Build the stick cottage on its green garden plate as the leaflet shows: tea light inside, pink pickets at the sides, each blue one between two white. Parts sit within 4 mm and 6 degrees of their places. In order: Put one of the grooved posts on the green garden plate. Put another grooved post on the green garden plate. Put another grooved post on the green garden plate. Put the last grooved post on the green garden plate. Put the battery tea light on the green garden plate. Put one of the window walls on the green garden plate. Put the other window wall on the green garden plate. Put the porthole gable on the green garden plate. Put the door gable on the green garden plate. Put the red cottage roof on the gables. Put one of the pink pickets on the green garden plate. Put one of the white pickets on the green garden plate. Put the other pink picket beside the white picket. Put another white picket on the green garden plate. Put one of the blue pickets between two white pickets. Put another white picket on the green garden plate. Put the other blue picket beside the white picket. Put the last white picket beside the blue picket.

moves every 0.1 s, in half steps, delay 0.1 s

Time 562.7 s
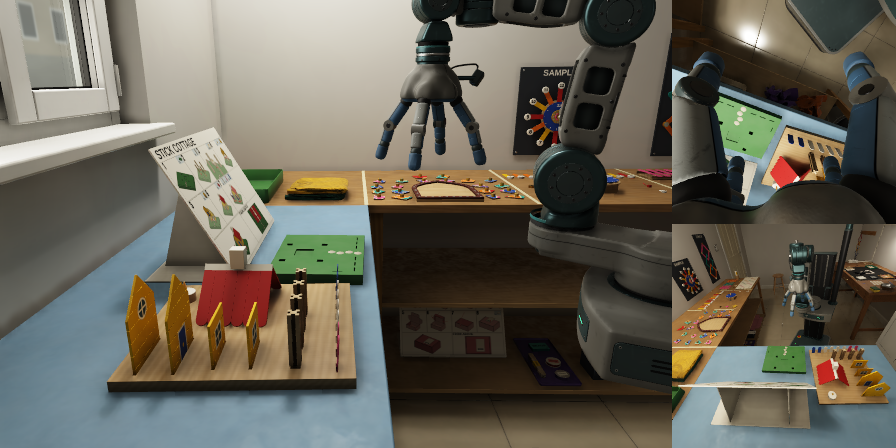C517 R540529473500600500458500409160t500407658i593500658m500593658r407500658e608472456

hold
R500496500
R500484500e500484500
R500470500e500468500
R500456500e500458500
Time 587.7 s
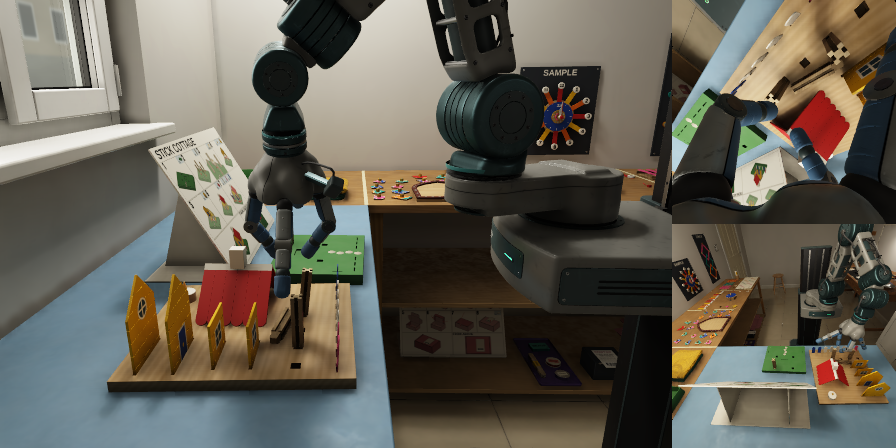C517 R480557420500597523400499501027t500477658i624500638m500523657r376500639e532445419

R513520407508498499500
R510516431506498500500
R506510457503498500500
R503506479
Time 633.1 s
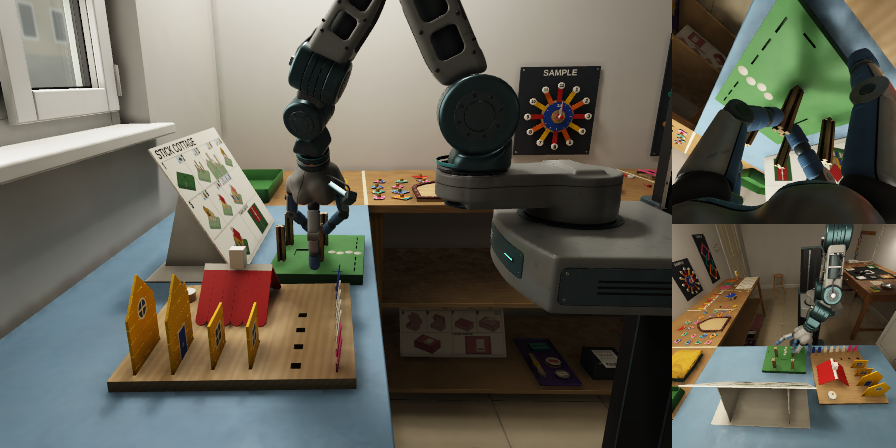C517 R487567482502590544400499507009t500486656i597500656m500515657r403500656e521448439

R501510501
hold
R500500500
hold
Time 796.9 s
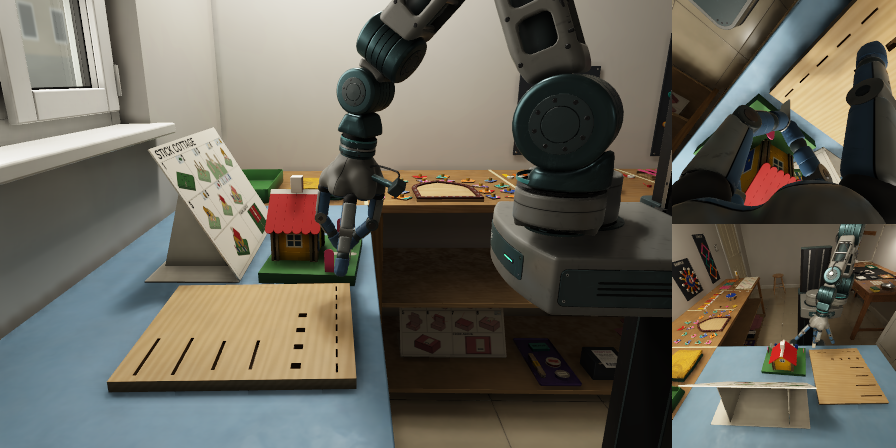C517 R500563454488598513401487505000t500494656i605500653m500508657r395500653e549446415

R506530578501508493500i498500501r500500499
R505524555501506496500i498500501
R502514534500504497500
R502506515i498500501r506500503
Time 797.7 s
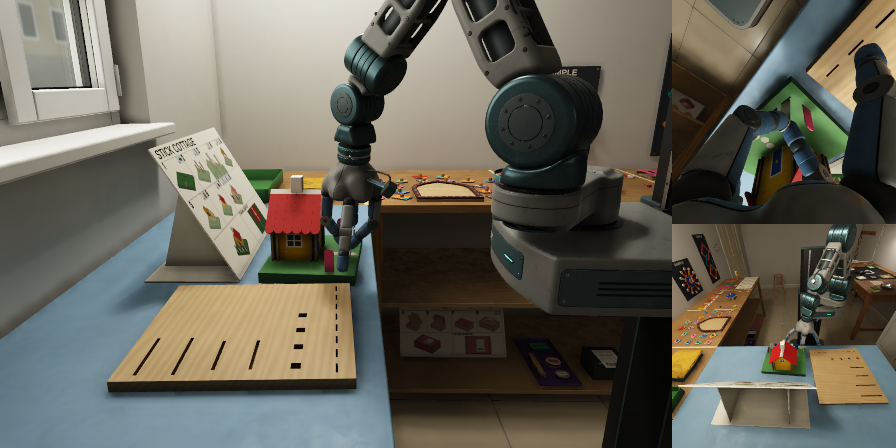C517 R502569469494599513401492511000t500494656i603500653m500508657r401500655e540450428

hold
R500502500i498500501
R500504500501498501500i498500501
R500506500500498503500
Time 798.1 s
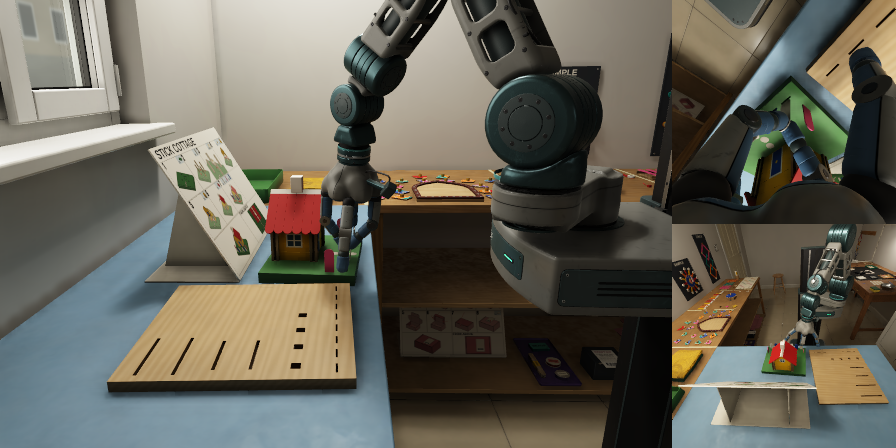C517 R502570470494599513401492511000t500494656i599500655m500508657r402500655e540450428

R500510500
R501512501
R500512500
R500510500
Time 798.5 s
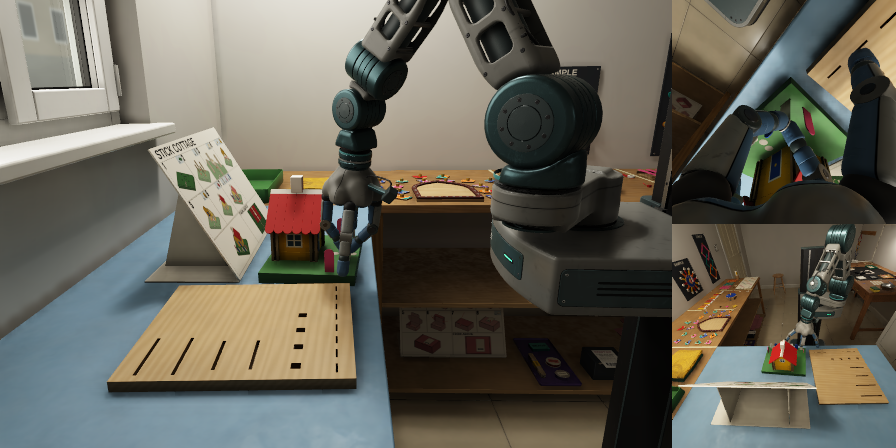C517 R502572470492599513401491510000t500494656i597500656m500508657r402500655e539451429

R500510500e497508503
R500512500e497508503
R500512500e496508504
Re499504501
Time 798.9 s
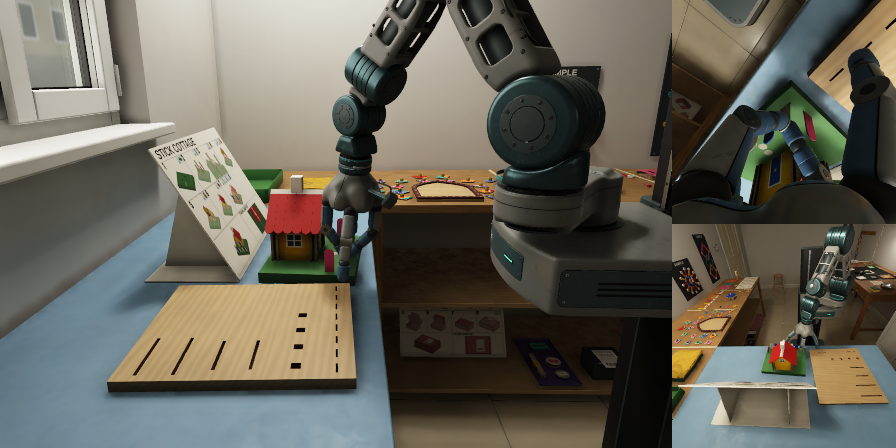C517 R502574470492599513401491510000t500494656i597500656m500508657r402500655e538452430

R500500500
hold
hold
hold
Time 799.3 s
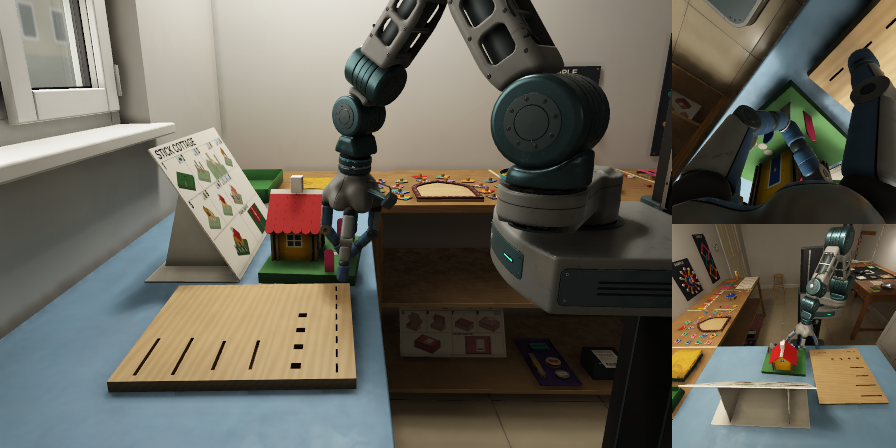C517 R502574470492599513401491510000t500494656i597500656m500508657r402500655e538453430

hold
hold
Rt500507496m500487492
Rt500501500m500498499
Rt500498500m500502500
Rt500496500m500504500
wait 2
Rt500497500i510500495r490500495
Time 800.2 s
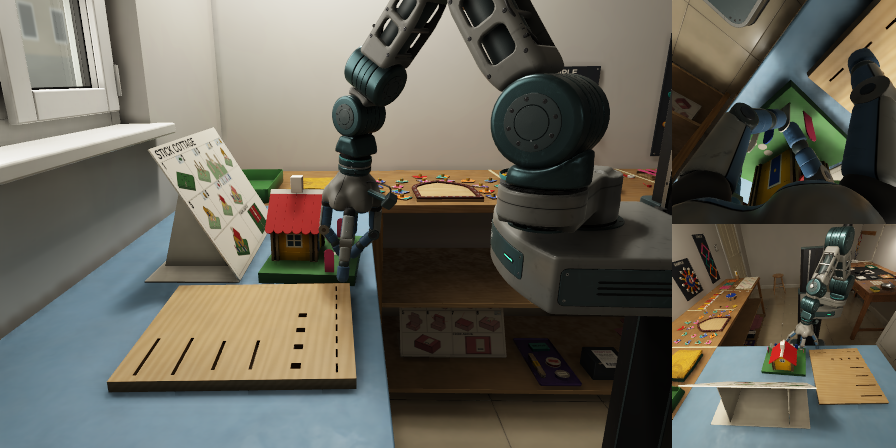C517 R502574470492599513401491510003t500490657i597500656m500512657r402500655e538453430

Ri517500490m500501500r482500490
R500494500t500498501i517500490r482500489
R500482500i514500490m500501501r486500490
R503464500499500499500t500499501i512500491r491500493
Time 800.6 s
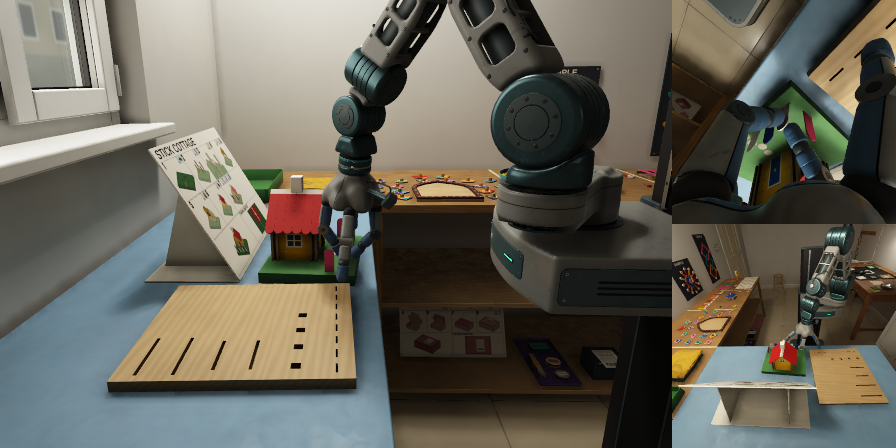C517 R502574470492599513401491510007t500487657i611500649m500513657r388500648e539453430

R511446496496500496500r494500495
R521434492491500495500t500490500i506500495m500510500r495500495
R535426485485500492500t500484500m500516500
R539430483484500491500i502500498r497500497
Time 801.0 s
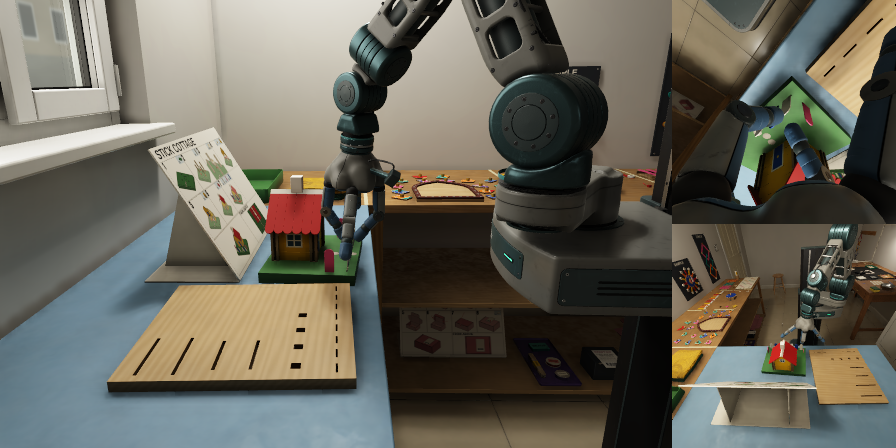C517 R504563468494599510401493510011t500485658i622500640m500515658r379500641e544448425

R530450487487498491500
R518472492493498493500
R508488497496500496500
hold
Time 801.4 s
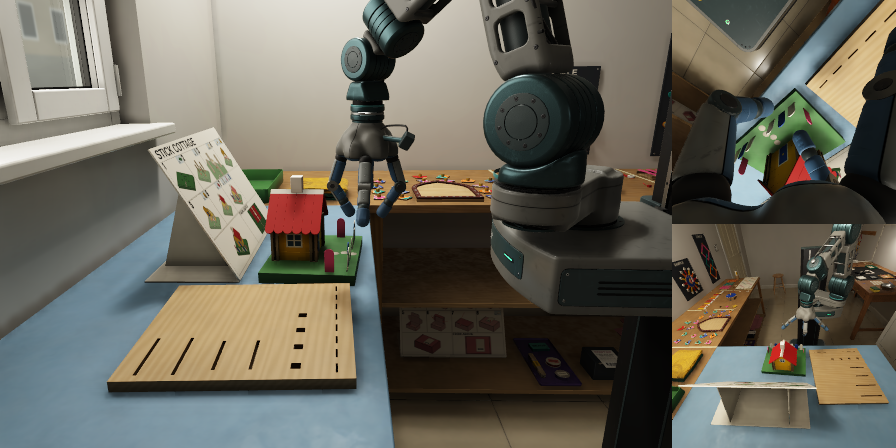C517 R510552465499600501400499510039t500471658i624500639m500529658r376500638e550445421

hold
hold
hold
hold
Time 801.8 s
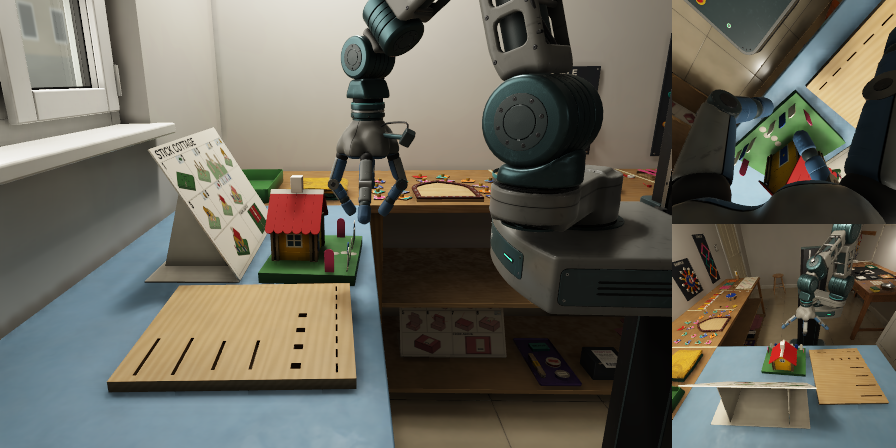C517 R511551465500600500401500510040t500470658i624500639m500530658r376500638e550445421

hold
hold
hold
hold
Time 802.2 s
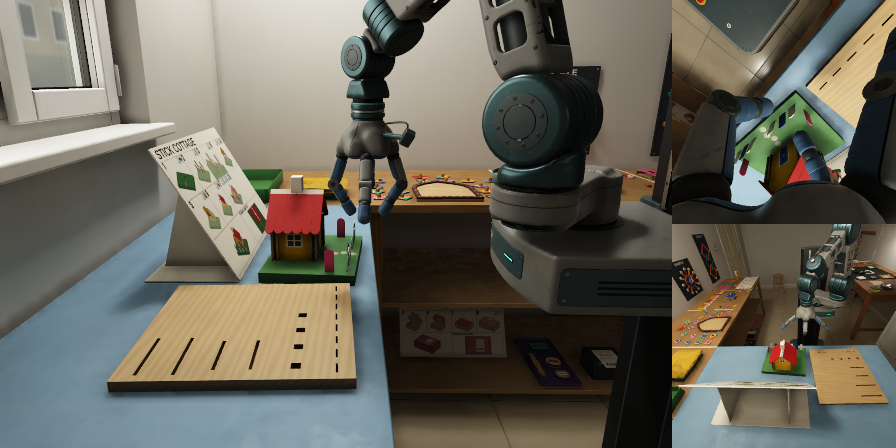C517 R511551465500600500401500510040t500470658i624500639m500530658r376500638e550445421

hold
hold
hold
hold
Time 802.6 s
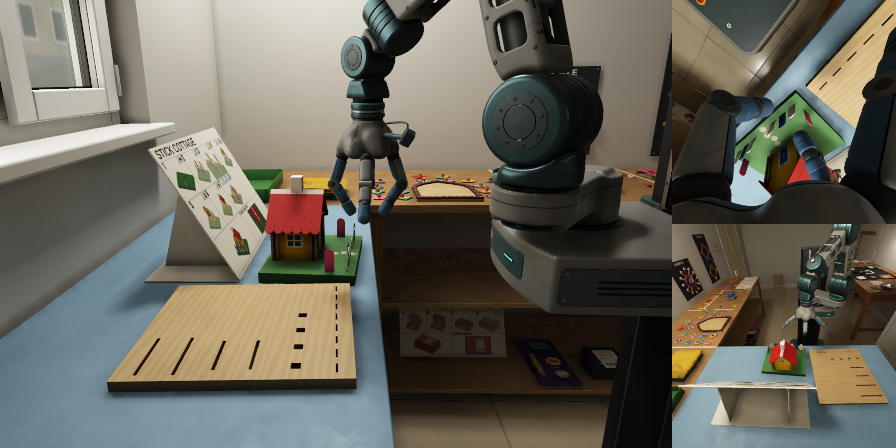C517 R511551465500600500401500510040t500470658i624500639m500530658r376500638e550445421

done
